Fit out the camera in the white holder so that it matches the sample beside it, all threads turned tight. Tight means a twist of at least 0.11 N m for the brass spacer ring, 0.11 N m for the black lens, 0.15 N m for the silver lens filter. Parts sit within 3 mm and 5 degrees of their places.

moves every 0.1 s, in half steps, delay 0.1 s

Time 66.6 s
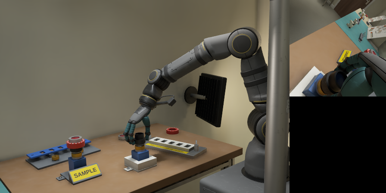C510 R491582503501600501432501426046t512510604i518568605m503569605e569506488

R503500501498350501500
R504500500497352499500
R505500502499352498500
R503500501499352498500
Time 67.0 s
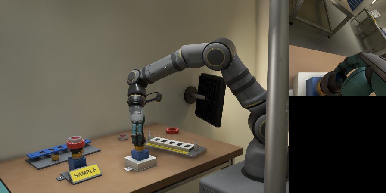C510 R491582503500600501508501400046t512510604i518568605m503569605e552515492

R503500503499356498500t500505500i500495501m500495500e428566501
R501500502499362498500
R501500502499390498500t500505500i500495500m500495500e463538494
R500498500499430498500t500504500i500494500m500495500
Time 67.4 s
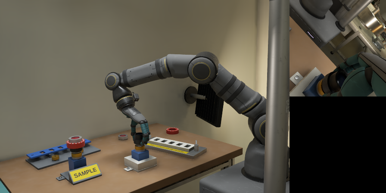C510 R491582503500600500574500433038t513514604i518564606m503565605e543524492

R501498502t500504500i500499500m500495500
Rt500499500m500495500
R501500502500516500500t500503500i500497500m500499500
R501500502501550502500t500510498i499491498m501497499
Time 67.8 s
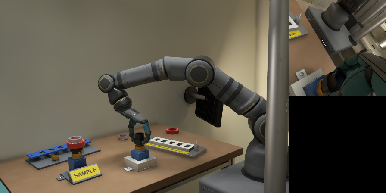C510 R491582503500600500582500443036t513514605i518564606m503562606e542525492

R501500502501586502500t501516497i499489497m501496498
R501500502500614500500i499490498
R501498502500630500500t502516497i500489498m500494499
R501498502498638501500t502518496i500487497
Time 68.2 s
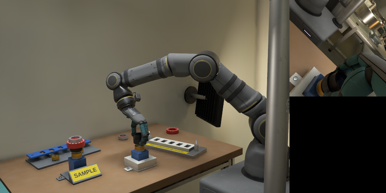C510 R491583503500600501550501413033t512516604i518562605m504562605e545522494

R501498502498642501500t502520495i499486497m500493498e579438481
R502498504498642501500t502521495i499486497m500493498
R502498504498642501500
R502498504498642501500
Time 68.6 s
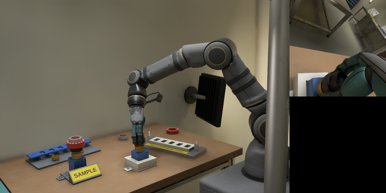C510 R491583503500600501466501406033t512516604i518562605m503561605e561510491

R502498504500640500500
R502498504500634500500
R502498504500622500500
R502498504499606503500
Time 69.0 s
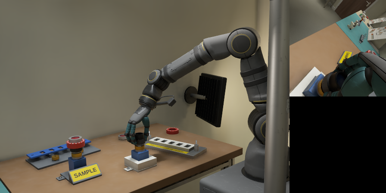C510 R491583503501600500415501447033t512516604i518562605m503561605e573504487

R502500504501588502500
R502500504501574502500
R500500504501564502500
R499500503500560500500
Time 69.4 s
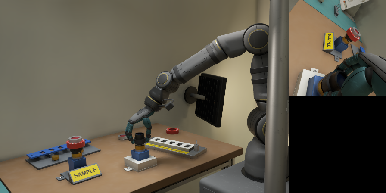C510 R491583503501600500400501494033t512516604i519562605m503561605e583502485

R499500503500558500500
R499500503500558500500
R501500502500560500500
R501500502500562500500
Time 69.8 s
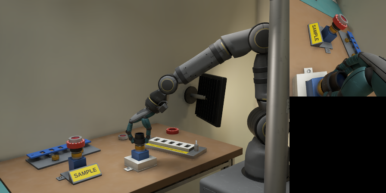C510 R491583503501600499404501530033t512516604i519562605m503561605e586502483

R502500504501566502500t503520495i499485496
R502498504503570501500
R502498504503582501500
R500498504500600500500
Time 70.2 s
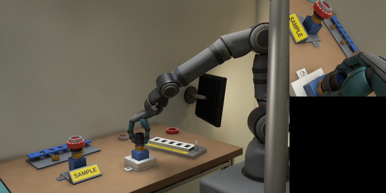C510 R491583503501600500422501563033t513516604i519562605m503561605e584502482

R500498504500616500500
R500500504501630502500
R501500502503638501500e400528485
R501500502503642501500
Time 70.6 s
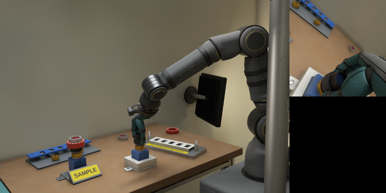C510 R491583503500600499478501597033t513515604i519561605m503561605e572504482

R503500501502642499500
R503500501502642499500
R503500501500638500500
R503500501499632498500
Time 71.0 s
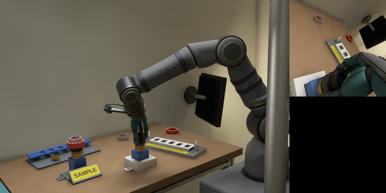C510 R491583503499600500553500585033t513515604i519561605m503561605e555512480

R501500502499608498500t501511498i499493499m500497499
R501498502499574498500t501500500i500499500m500499500
R500498500500540500500t500499500i500501500m500501500
R501498502500518500500t500499500i500502500m500502500
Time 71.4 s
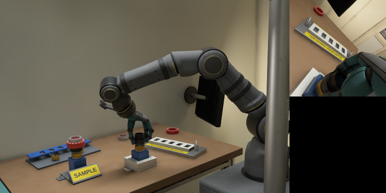C510 R492583503500600500586500551036t513513604i519562605m503561605e547519481

Rt500499500i500502500m500503500
R501500502t500498500i500503500m500503500
Rt500495500i500505500m500506500
Rt500496500
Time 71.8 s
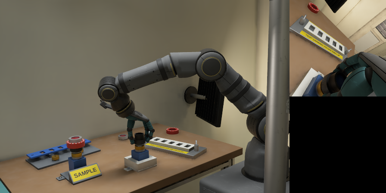C510 R492583503500600500588500548042t513511605i519566605m503565605e546519481

Rt500498500i499503500
R501498502500494500500
R501498502500466500500t500501500
R501498502498430501500
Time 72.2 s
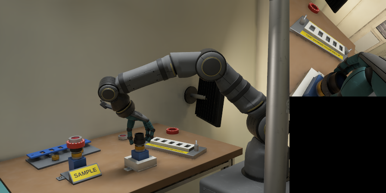C510 R491583503500600500587500550047t513509604i518568605m503569605e546519481

R501500502500396500500
R501498502500374500500
R501498502500362500500
R501498502500356500500
